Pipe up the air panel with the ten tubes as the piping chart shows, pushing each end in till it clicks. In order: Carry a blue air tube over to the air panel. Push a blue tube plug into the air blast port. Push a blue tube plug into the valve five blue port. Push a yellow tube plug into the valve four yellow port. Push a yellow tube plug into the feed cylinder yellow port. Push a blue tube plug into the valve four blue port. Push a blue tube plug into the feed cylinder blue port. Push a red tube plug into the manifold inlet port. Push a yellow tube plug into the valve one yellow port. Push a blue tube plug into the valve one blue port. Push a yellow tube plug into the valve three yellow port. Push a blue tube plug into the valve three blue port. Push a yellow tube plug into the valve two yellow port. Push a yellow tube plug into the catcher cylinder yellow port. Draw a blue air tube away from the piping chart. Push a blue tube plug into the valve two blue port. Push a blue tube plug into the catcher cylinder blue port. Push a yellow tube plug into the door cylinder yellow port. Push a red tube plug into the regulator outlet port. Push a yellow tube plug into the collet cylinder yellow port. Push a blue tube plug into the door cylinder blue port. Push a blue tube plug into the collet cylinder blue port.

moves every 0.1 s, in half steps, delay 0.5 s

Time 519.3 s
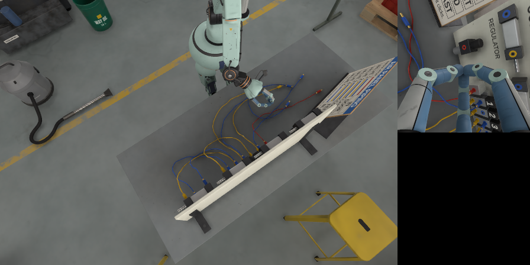C568 R560762386574553457479458412000t500491645i507504644m493504644e514656459

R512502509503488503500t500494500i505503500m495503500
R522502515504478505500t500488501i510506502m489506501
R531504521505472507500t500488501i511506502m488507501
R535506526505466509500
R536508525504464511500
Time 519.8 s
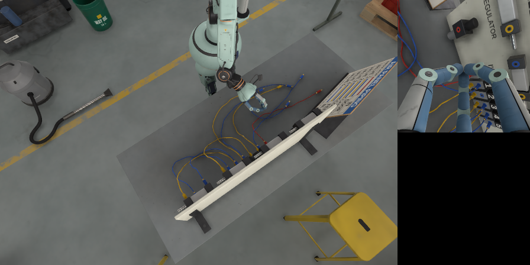C568 R553762381569553451472458414003t500490646i508505645m492505646e512656459

R538510525504462511500
R538512525503462509500
R538514525501462510500
R538516525501464510500
R540520522501462510500
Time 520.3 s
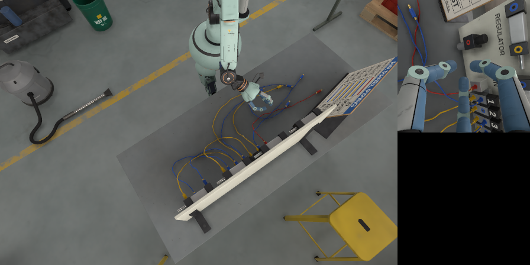C568 R559763386575558468492460409027t500478647i518510646m482511646e513657458

R539524520501462508500
R538532516499462509500
R535536515498464507500
R537542515498462507500
R537546515498462507500
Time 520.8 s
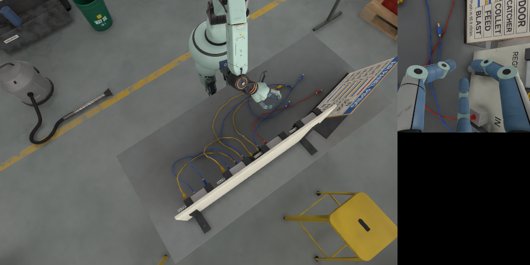C568 R570766394574567496528463412030t500477647i519511647m480512646e518660454

R536552511498462505500
R535554509498462505500
R535556509498464505500
R532556508497466503500
R526548508498472501500
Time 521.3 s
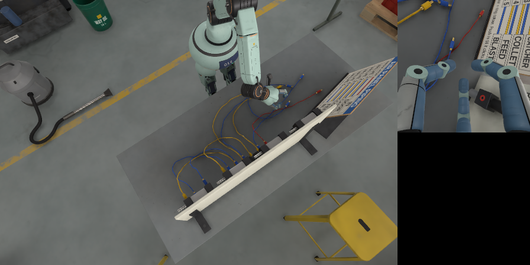C568 R581775399566572520560465428030t500477647i519511647m480512646e526669446

R521536505498478501500
R511522502498486501500
hold
R500500500500500500500
hold
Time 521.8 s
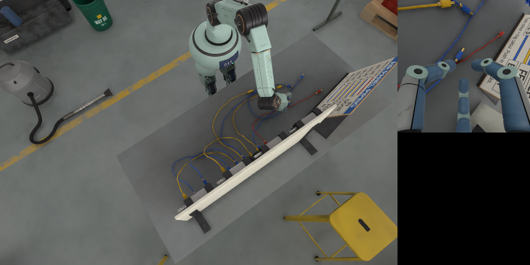C568 R590790402552576539583468454030t500477647i519511647m480512646e536684437

R500500500t500501500i499500500m501500500
R508504506t500502499i497498499m503498499
R517508513500498500500t500506498i493496497m507496497
R526516520500492500500t500502499i498499499m502499499
R532526525500486500500t500504499i495498498m504498498
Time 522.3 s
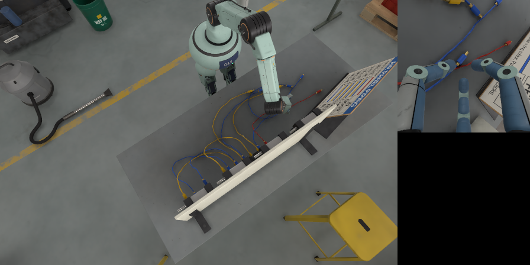C568 R593795403547577544587468464030t500477647i519511647m480512646e540690435

R529536524500486500500t500499501i501501501m499501501
R522540515500490500500t500502499i497498499m503498499
R512538509t500498501i503501502m497502502
R504530505500498500500t500501500i498499500m501499500
R503518501t500503502i499499502m501499502
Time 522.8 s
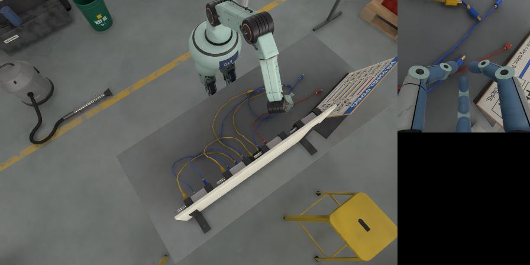C568 R597798406545577546589468467021t500481645i515509645m484509645e542691435

Rt500509501m507496501
R501508502t500502501i497498501m503497501
R501510502t500498501i496498500m498500501
Rt500502499i496498498m502496498
Rt500505498i493496496m506494496
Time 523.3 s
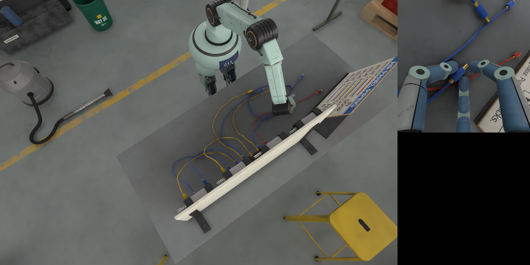C568 R601807409541576549591468473019t500482645i514508646m485509645e547698434

Rt500508497i491495494m510491494
hold
hold
R503500501m508491495
R503496501t500503499i499500500m505493497
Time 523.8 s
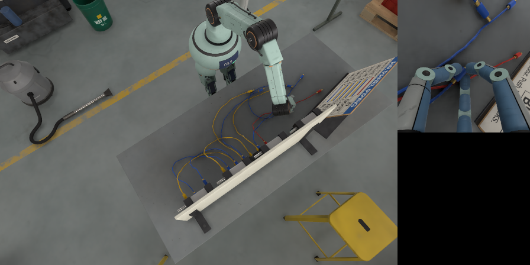C568 R601807409542577549591468473009t500488645i510506646m489510646e548699433

R503490501t500504499i498499500m506493497
R500484500500502500500t500506498i497499499m506492497
R500470494500506500500t500505497i499499499m505493497
R500458481500512500500t500505497
R497458455500522500500
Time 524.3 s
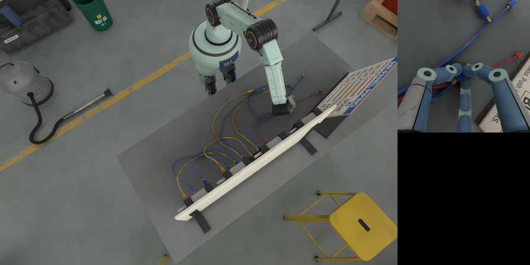C568 R601807410541577549591468473005t500489646i506503643m490510646e548699434

R496472427500528500500i498500499
R495504421500528500500
R498534429500528500500
R500546458500520500500t500507497i497499498m506493495
R500542481498514501500i496498498m508492495
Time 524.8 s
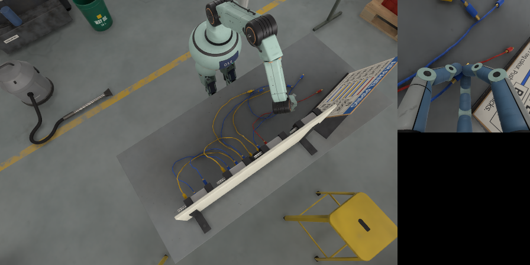C568 R601800407545577546589468467005t500488646i506503643m491509646e546694435

R499524496i497498499m506493496
R498508501t500505497i499499499m504494497
hold
Rt500505498
hold
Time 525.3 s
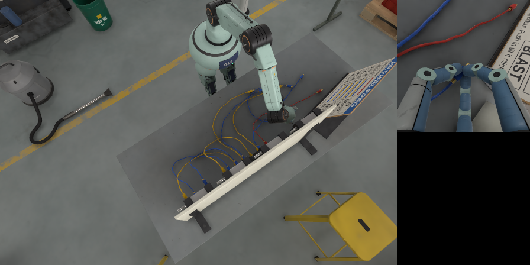C568 R600804390554576536579468448005t500488646i506503643m491509646e542701430

Rt500504499i499500500m503495498
Rt500501499m501498499
Rt500499499i501501500m499501500
Rt500497499i503502500m497502500
Rt500495500i505503500m496502500
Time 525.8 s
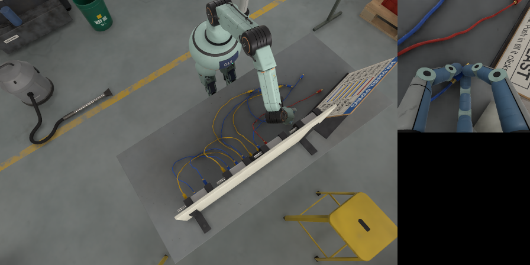C568 R600807390554577534578468446005t500488646i506503643m491509646e542702429

Rt500494501i507504502m494501501
Ri507504503m495500501
Ri506504502
R500498500t500495500i507504501m495501500
R497480499501500497500t500495500i505503501
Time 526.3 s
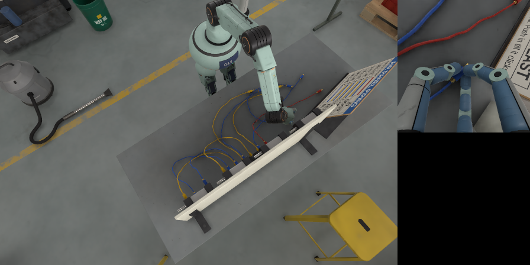C568 R600806390554577534578468446009t500486646i507504643m489510646e542702429

R492462494502500495500
R478454485507500489500t500499500i502501501
R462456477512500481500
R453474470515500478500
R453498470514500480500
